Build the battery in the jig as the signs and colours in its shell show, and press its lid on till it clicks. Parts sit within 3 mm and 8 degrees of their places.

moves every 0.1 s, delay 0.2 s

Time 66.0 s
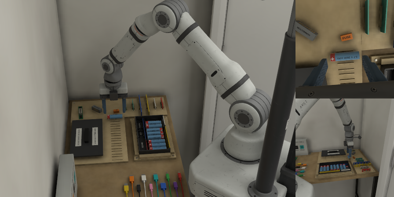C535 R470771614500600501599500510068e522645577

R500509500
hold
R500501500
hold
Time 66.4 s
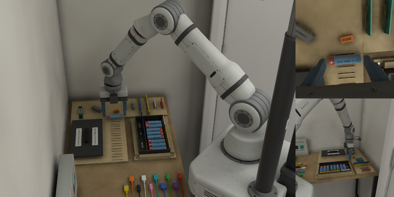C535 R470775614500600501599500510074e521647578

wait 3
R500500500500500500460
R500500500500500500460
R500500500500500500460
R500500500500500500460
R500500500500500500490
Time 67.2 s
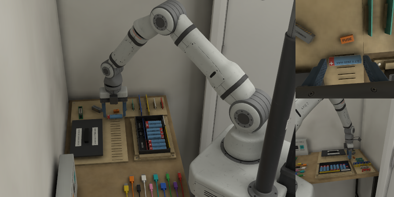C535 R470775614500600501599500510065e521647578

R501500500500500500490
R501496500500500500490
R500490500
R504484499
R513482497
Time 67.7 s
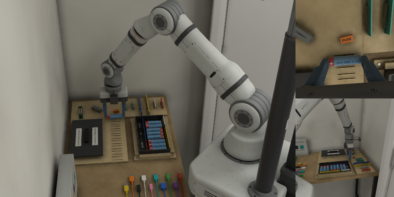C535 R470775614500600501599500510064e522646578

R527483494
R541485491
R551489489
R558494488
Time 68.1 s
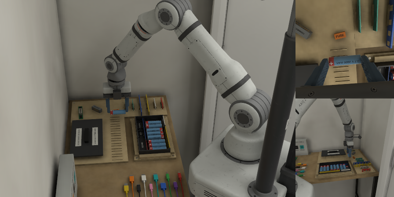C535 R478768613500600501599500510064e529637575

R555498489
R546502490
R532505493
R519507496
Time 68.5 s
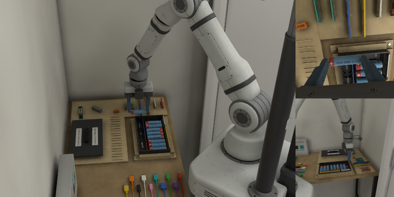C535 R500765608500600501599500510064e540628574

R509506499
hold
hold
hold
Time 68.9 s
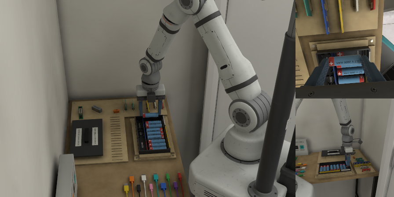C535 R508768607500600500599500510064e541628575

R502506500
R505512500
R507512501
R507508501
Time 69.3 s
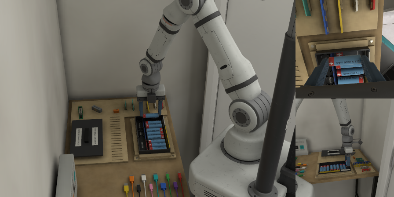C535 R508770607500600500599500510064e540629576

R505506500
R503506500
R502505500
R501504499
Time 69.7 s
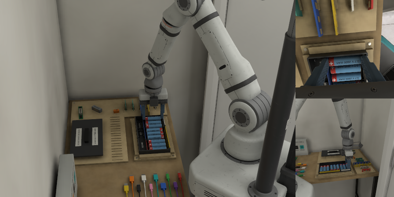C535 R510773607500600501599500510064e540631578

R500503499
hold
hold
R500502499499500500510
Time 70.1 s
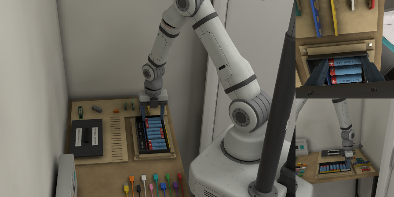C535 R510774607500600501599500510064e539631578

R500502499499500500504
hold
R503501500
R501500500
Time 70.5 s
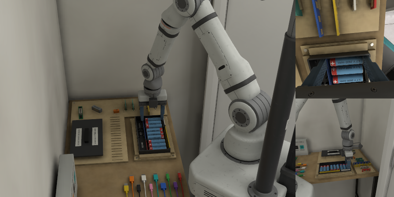C535 R510774607500600500599500510068e539631578

R500499500
R501496500
R501491500
R499488501500492500500
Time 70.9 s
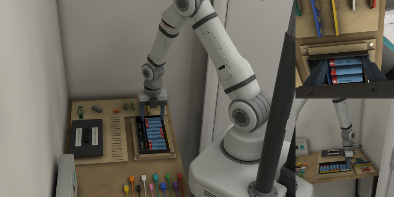C535 R510774607500600500599500510068e539631578

R495489503500478500500
R487491506501463500500
R480494509501452500500
R474495511500446500500
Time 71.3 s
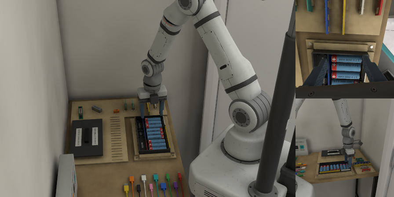C535 R507769608500600500592500539068e541629576

R471496513500444499500
R468498515500444500500
R468499515500444500500
R468499515500444500500
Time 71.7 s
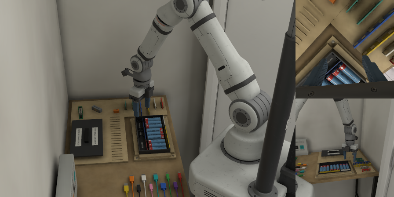C535 R495768613500600500537500593068e536633577

R468500515500443500500
R468502514500443501500
R469503515500444501500
R473503513501446501500
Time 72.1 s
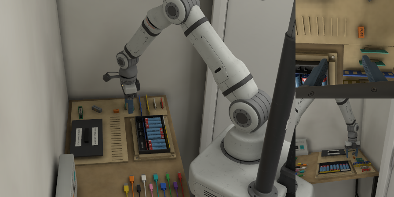C535 R482768620500600500457500590068e529640580

R478504510501448500500
R484504507500456500500
R490504505500467501500
R496504502500480501500
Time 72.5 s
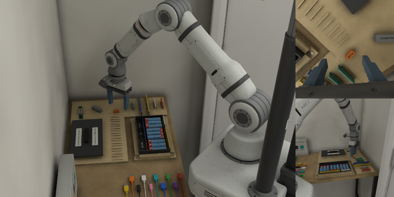C535 R472770624501600500408500539068e524647582

R499502501500491500500
R500500500
hold
hold
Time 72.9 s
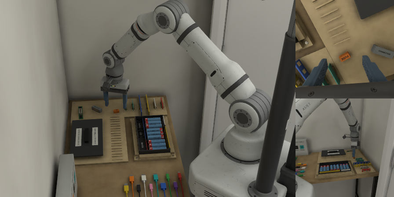C535 R471771625500600500402500521068e523648583

hold
R500502500500490500468
R500505501500480500500
R501508501500475501500
R501509501500476501500
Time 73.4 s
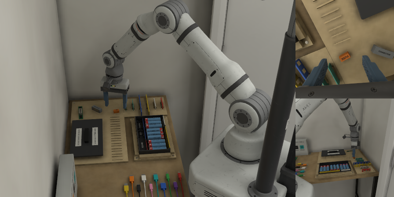C535 R471771625500600500401500512068e523649583

R501507500501481500500
R500506500501486500500
R500507500500492500500
R500508500
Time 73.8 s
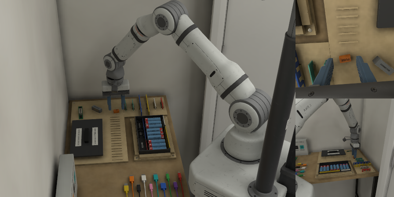C535 R471775625500600500402500481036e522650583

R500505500
hold
hold
hold
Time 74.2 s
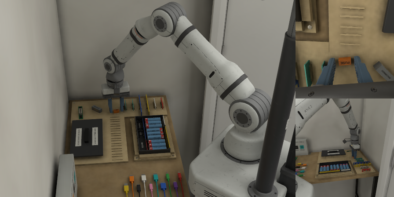C535 R471777625500600500403500476036e522652584

hold
R500500500500500500464
hold
hold
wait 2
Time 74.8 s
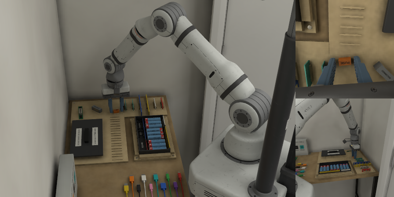C535 R471777625500600500403500476026e522652584

hold
R500496500
R500490500
R503485496500507500500
R507483490500519500500
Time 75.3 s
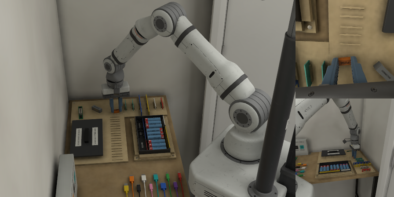C535 R471776625500600500403500476023e522651584

R514484480500531500500
R522487470500540500500
R528490461500545500500
R531492456499547500500
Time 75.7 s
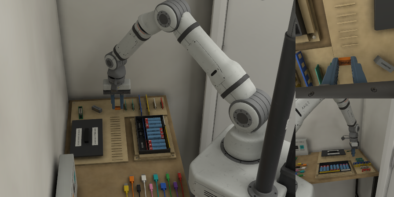C535 R475770619500600500400500508023e527642579

R532495453499548499500
R532499454499548499500
R529502459500547499500
R524504466500544500500
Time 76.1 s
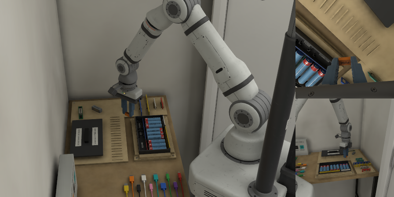C535 R488767601500600500428500569023e533631569

R517505476499537500500
R510506486499528500500
R505506494499518500500
R502503498500508500500
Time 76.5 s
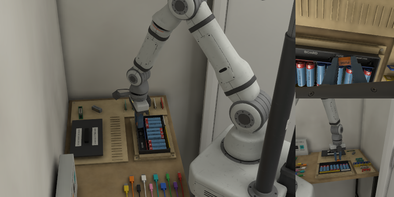C535 R497769588500600500478500598023e534628565

hold
hold
hold
R500504500
